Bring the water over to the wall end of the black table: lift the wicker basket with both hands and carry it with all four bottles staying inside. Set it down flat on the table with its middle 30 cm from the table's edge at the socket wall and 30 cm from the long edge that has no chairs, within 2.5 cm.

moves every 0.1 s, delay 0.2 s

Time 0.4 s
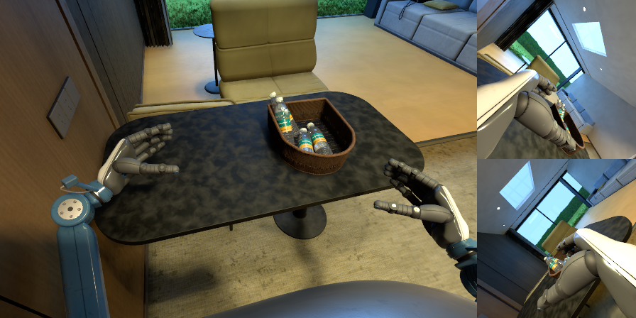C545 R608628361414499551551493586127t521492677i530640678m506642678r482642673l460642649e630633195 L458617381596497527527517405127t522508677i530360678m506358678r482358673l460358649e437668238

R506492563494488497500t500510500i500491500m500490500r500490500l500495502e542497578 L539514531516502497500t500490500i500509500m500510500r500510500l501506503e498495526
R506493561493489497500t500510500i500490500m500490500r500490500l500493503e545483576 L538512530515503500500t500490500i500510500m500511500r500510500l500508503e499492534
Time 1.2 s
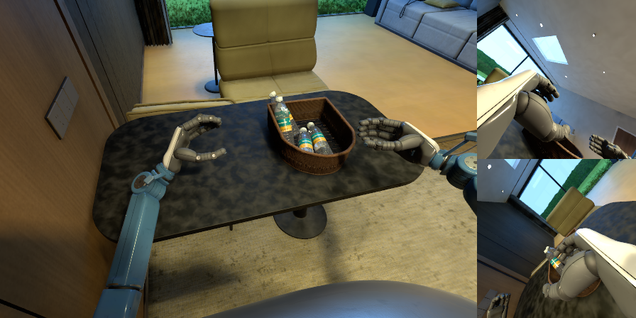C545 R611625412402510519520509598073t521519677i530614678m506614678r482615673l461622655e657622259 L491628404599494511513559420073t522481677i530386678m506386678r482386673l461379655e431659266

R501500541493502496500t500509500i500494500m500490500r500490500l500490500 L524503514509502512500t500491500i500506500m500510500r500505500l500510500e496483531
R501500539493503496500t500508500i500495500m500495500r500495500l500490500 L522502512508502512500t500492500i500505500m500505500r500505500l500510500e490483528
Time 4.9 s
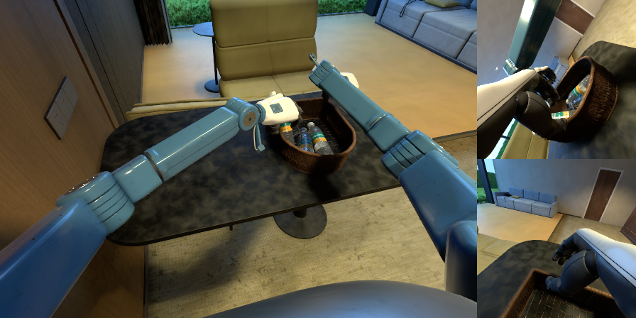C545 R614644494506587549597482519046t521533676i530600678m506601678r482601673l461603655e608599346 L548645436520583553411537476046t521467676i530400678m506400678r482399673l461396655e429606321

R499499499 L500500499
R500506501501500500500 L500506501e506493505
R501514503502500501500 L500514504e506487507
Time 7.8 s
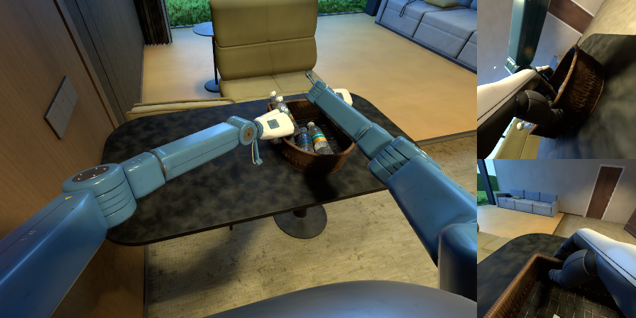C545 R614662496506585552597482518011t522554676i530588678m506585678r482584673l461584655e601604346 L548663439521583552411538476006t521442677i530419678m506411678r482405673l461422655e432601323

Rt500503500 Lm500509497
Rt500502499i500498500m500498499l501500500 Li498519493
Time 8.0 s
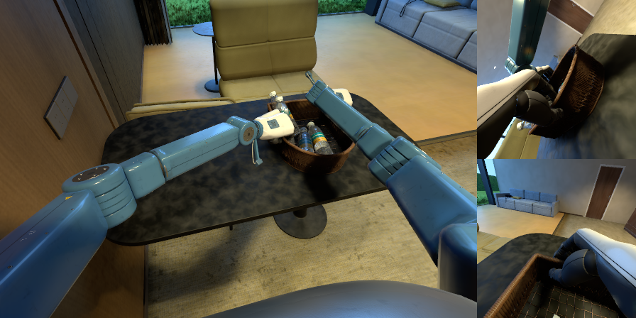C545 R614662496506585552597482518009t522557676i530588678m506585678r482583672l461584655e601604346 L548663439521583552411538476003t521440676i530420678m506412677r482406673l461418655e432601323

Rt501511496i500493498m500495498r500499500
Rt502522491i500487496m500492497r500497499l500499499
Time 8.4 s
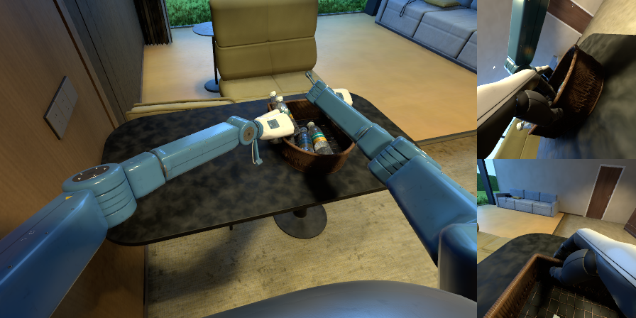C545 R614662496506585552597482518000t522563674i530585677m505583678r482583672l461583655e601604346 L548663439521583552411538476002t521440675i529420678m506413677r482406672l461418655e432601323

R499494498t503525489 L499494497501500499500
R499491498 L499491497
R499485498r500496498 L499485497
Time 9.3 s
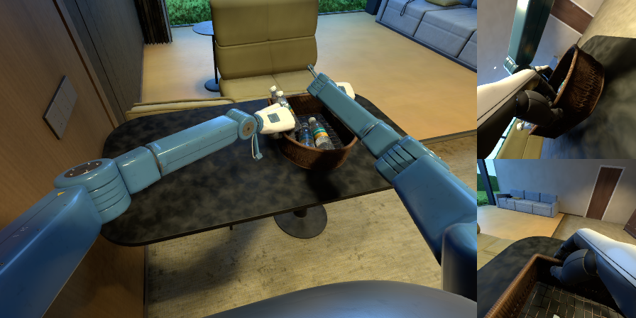C545 R614652495506585552597482519000t522563675i529585677m505583678r482582672l461583655e605602345 L548653438521583553411538476003t521441676i529421678m506414677r483408672l461418655e429598324

hold
hold
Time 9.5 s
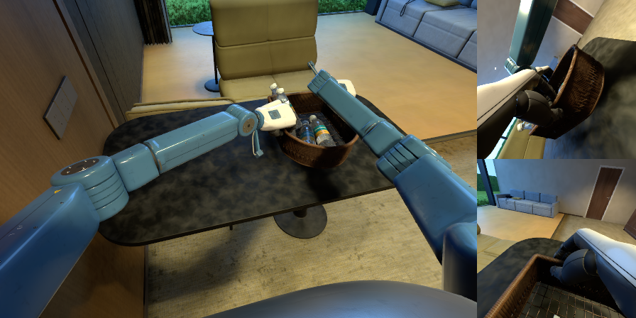C545 R614652495505585552597483519000t522563675i529585677m505583678r482582672l461583655e605602345 L548652438521583553410538476003t521441676i529421678m506414678r483408672l461418655e428597324

R499494497
R497493496 L498491493501499499500
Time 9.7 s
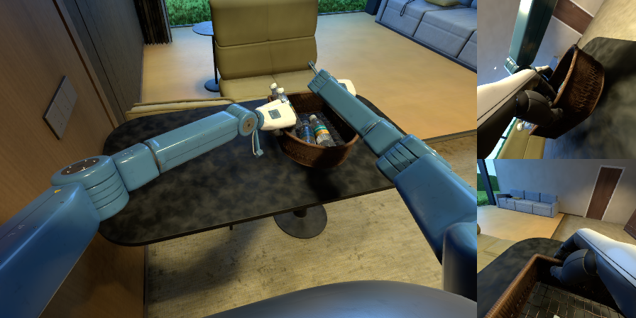C545 R614652495505585552597483519000t521563675i529585677m505583678r482582672l461583655e605602345 L548653438521583552410537476003t521441676i529421678m506414678r483408672l461418655e428597324

R490493496500498500500 L496491487501497499500e497503499
R482494496500495500500 L493493481501495499500e492512495
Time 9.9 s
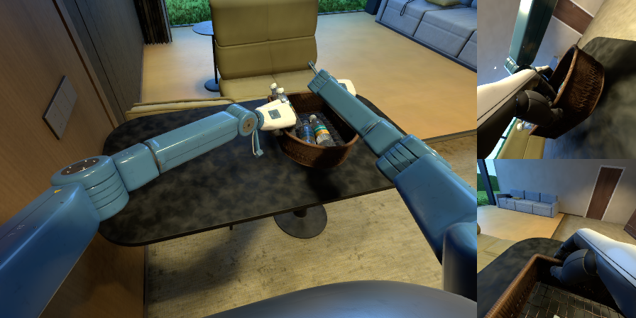C545 R613652495505585552597483519000t522563675i529585677m505583678r482582672l461583655e605602345 L548653437520583553411538475003t521441676i529421678m506414678r483408672l461418655e428597324

R475494495501493500500 L491493476500493499500e490524488
R471494494501492500500 L491494474500492499500e493532483
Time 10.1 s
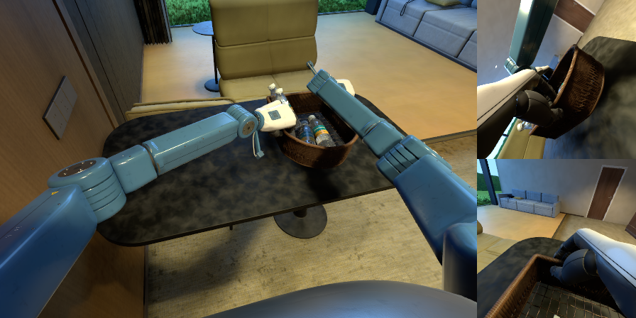C545 R609652495503585552596483524000t521563675i529585677m505583678r482582672l461583655e606603344 L546653434518583553412538471003t521441676i529421678m506414678r483408672l461418655e425600322

R467494494500490500500 L490493472501490499500e495537479
R458494493500488500500e496503500 L488493467501488499500e497542474
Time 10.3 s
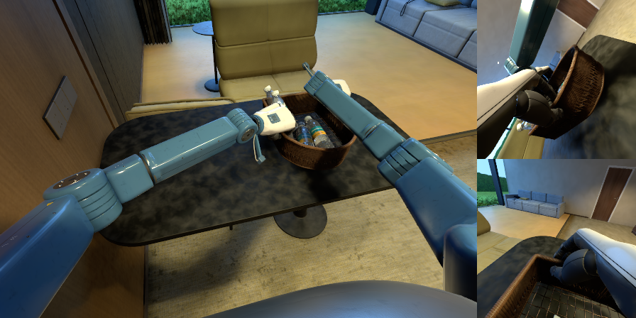C545 R604652494500585552594482528000t521563675i529585677m505583678r482582672l461583655e607604343 L544653430515583554414537467003t521441676i529421678m506414678r483408672l461418655e422607318

R451494491500486500500e496505499 L486494464501486500500e500544470
R447493490501486501500e495505499 L485493463501485500500e504541471
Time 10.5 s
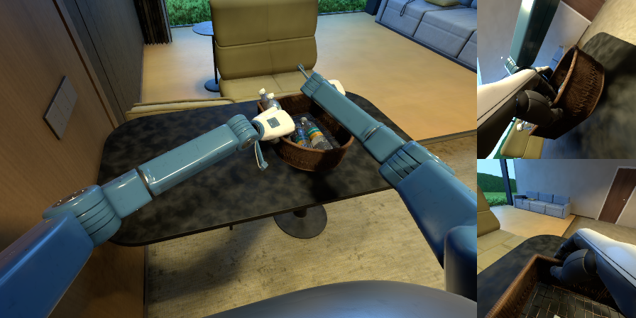C545 R595652494496586552591482537000t521563675i529585677m505583678r482582672l461583655e608605342 L542653425511583555417538459003t521441676i529421678m506414678r483408672l461418655e421617312

R447494490501486501500e493505500 L486493465501485500500e506535473
R447494490500486500500e491505501 L487494467501486500500e508529475
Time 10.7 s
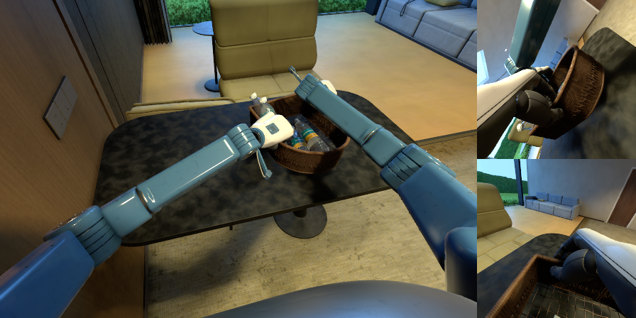C545 R584652492490585551587482546000t521562675i529584677m505583678r482582672l461583655e608607341 L538652418505583556422538450003t521441676i529421678m506414678r483408672l461418655e420626305

R447494489500486500500e490504502 L488495469501486501500e510525478
R447494488500486501500e490504502 L488494470501486501500e511522480
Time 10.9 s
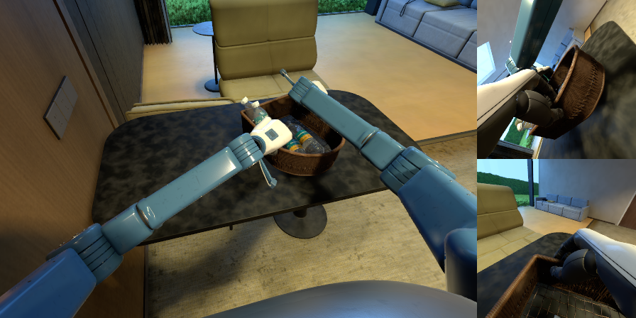C545 R572652491485586550582482555000t521562675i529584677m505583678r482582672l461583655e608608341 L534652412499583556428539442003t521441676i529421678m506414678r483408672l461418655e421633300

R448494487500486501500e489504502 L488493472501487501500e511519482
R447494487501487501500e488504503 L488493474501487501500e511516484
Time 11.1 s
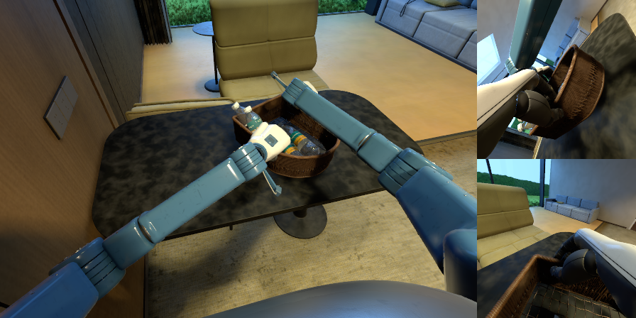C545 R558652488479586547574483565000t521562675i529584677m505583678r482582672l461583655e607609340 L530653405492583556436539434003t521441676i529421678m506414678r483408672l461418655e423638294

R447494487501487501500t504526488i500487495m501491496r500497499l499499500e486503504 L488494475501487501500e512514486
R446494486500487501500e485503505 L488494476500487501500e512513487
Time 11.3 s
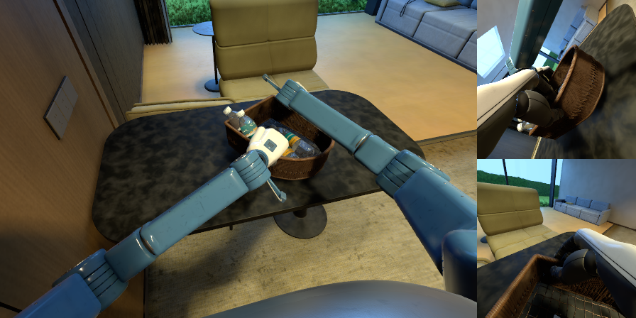C545 R550652486476586546569482570000t521562675i529585677m505583678r482582672l461583655e606610341 L528652402488583555441539429003t521441676i529421678m506414678r483408672l461418655e424642290

R447494485500488501500e484503505 L488494478500487501500e512511488
R447494485501488501500e483503505 L488494479501488501500e512510489
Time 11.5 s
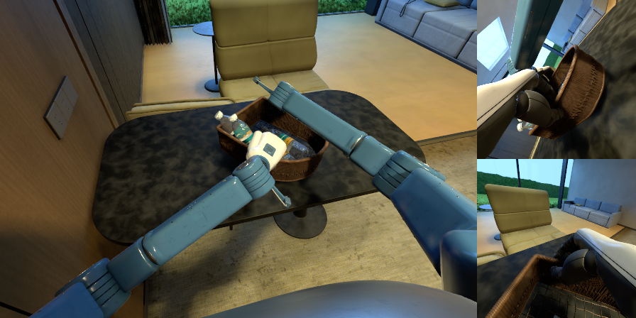C545 R538652484471586543562483577000t521562675i530585677m505583678r482582672l460583655e604611341 L524652398483583553448538424003t521441676i529421678m506414678r483408672l461418655e426645287

R447494485501488501500e482502506 L488493480501488501500e511508490
R448494484500488500500e481501506 L488494481501488501500e511507492
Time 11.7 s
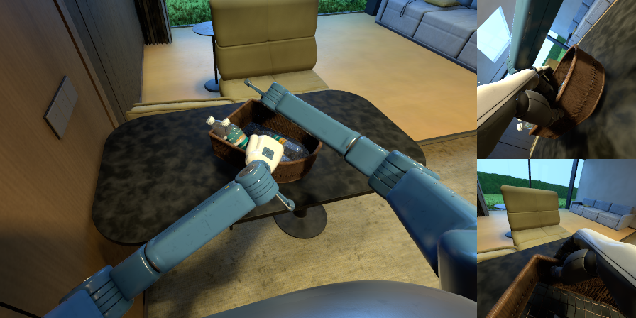C545 R524652480466586539553483583000t521562675i530584677m505583677r482582672l460583655e601611342 L520652393477583551457539418003t521441676i529421678m506414678r483408672l461418655e428648284

R448493484500488500500e479501506 L488494483500488501500e511506493
R447493484501489501500e478501506 L487494485500489501500e510505494
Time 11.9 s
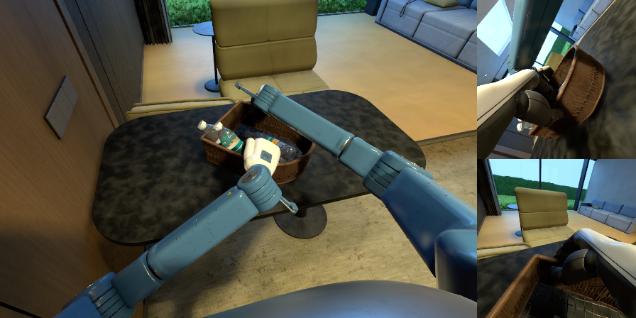C545 R516652478464586537547483586000t521562675i530584677m505583677r482582672l460583655e598612343 L517652391473583550463539416003t521441676i529421678m506414678r483408672l461418655e430649281

R447494484501489501500e477501506 L486493486501489501500e509504495
R447494483500489501500e476500507 L485494487501489501500e508504496
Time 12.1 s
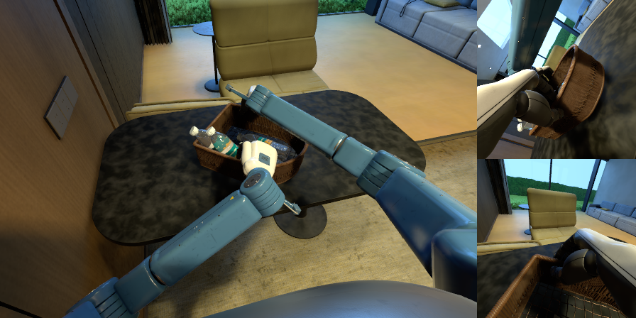C545 R504652475461586534540483590000t521562675i530584677m505583677r482582672l460583655e594612344 L514652388469583547470538413003t521441676i529421678m506414678r483408672l461418655e431651280

R448494483500489501500e475500507 L484494488500489501500e507503497
R448494483501490501500e473499506 L483494489500489501500e506502498
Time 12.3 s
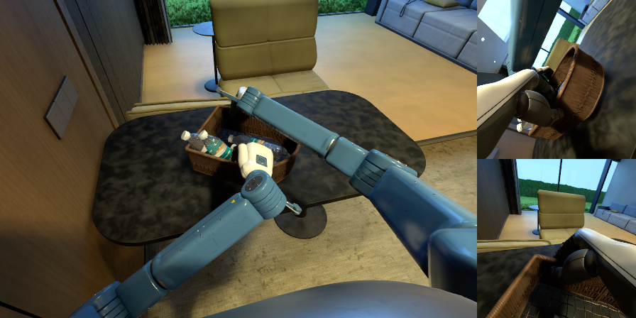C545 R490652471457586529530483594000t521562675i530584677m505583678r482582672l460583655e590612345 L509652386465583544479538410003t521441676i529421678m506414678r483408672l461418655e433652278

R448494483501490501500e472499506 L483494491501489501500e505501498
R448493483501490501500e470498507 L482493492501490501500e504501499
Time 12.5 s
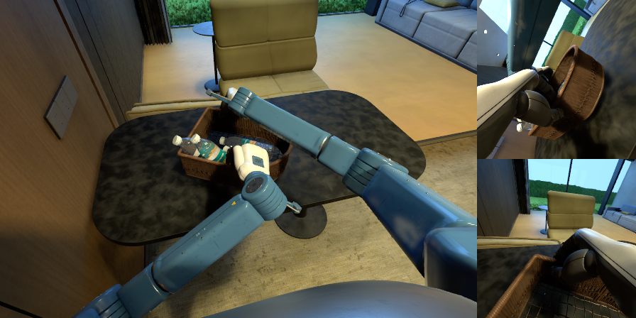C545 R482652468456586526524483596000t521562675i530584677m505583677r482582672l460583655e585612346 L505653384462583541485538409003t521441676i529421678m506414678r483408672l461418655e433653277

R448494483500490501500e468497506 L481493493500490501500e503501500
R449494484501491500500e466496506 L480494494500490501500e502500501
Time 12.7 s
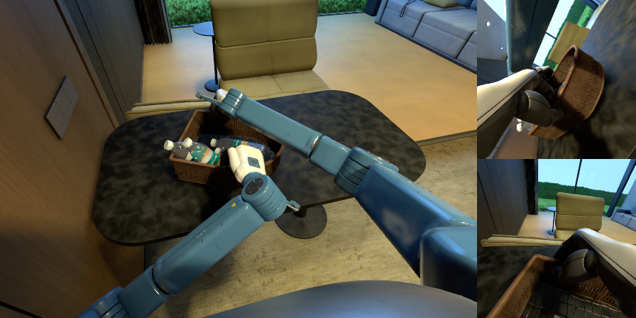C545 R471652465454586523516483597000t521562675i530584677m505583677r482582672l460583655e580612347 L501653383459583538492538408003t521441676i529421678m506414678r483408672l461418655e434653276

R448494484501491500500i499487496l501500500e465495506 L479494496501490501500e500499501
R448494485501491501500e463494505 L478494497501491501500e499499501
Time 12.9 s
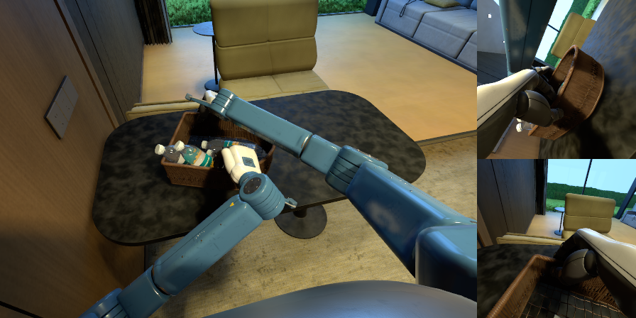C545 R459652462452586519509483598000t521562675i530584677m505583677r482582672l460583655e574611349 L496653383456583535499538407003t521441676i529421678m506414678r483408672l461418655e434654275

R448494485500491501500e461493504 L476493497500491501500e497499501
R448494485501492501500l501498499e459492504 L475494498500491501500e496499502
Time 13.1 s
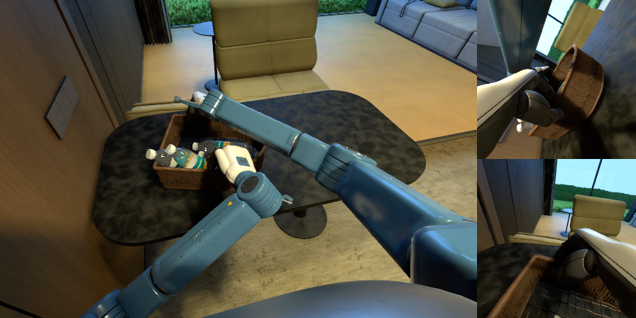C545 R448652459451586516502483599000t521562675i529584677m505583677r482582672l461583655e567610350 L490653383454583532505538408003t521441676i529421678m506414678r483408672l461418655e434654275

R447494486501492501500e456491502 L474494500501491501500e495499503
R447494487501492500500e453489501 L472494501501491501500e493498503
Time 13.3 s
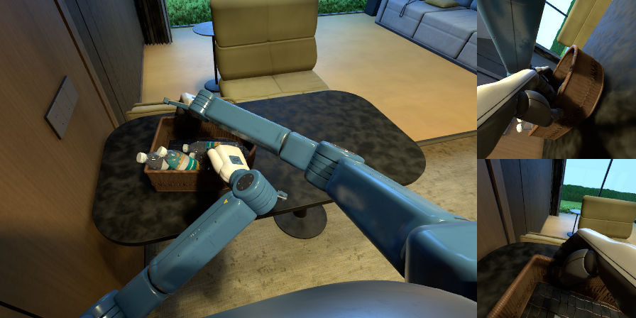C545 R437652456450586512495483598000t521562675i529584677m505583677r482582672l461583655e560609350 L484653383452583528512538408003t521441676i529421678m506414678r483408672l461418655e433654275

R448494488501493500500e451487500 L472494502500492501500e492498503
R452496489501494501500l500499500e452487497 L473495502500493501500e491498502
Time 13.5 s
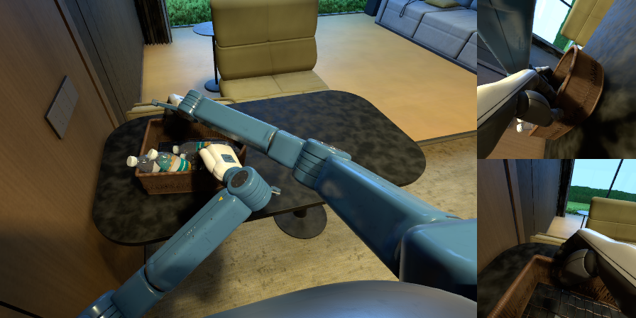C545 R426652454449586508488484598000t521562675i529584677m505582677r482582672l461583655e551607351 L477653384450583525518538409003t521441676i529421678m506414678r483408672l461418655e431654275

R458499491501495501500e453488495 L476498502501494501500e491498501
R465502492501496501500e456489493 L480501502501495501500e491499500
